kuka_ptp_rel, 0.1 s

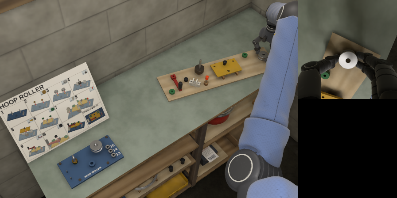R joints 43 123 -128 64 -13 48 -70, -253 -1131 33, 0 0 -100, -65 76 0, 45, tips 0 -34 177, 15 33 178, -15 34 178. Torso joints 562. Base. Camera 376 228 1407, 0 -62 -79, -100 2 -2

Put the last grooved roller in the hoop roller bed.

PTP_REL {A1 -2.78, A2 1.48, A3 2.61, A4 1.78, A5 -0.25, A6 0.36, A7 0.28}
GRIP(30.0)
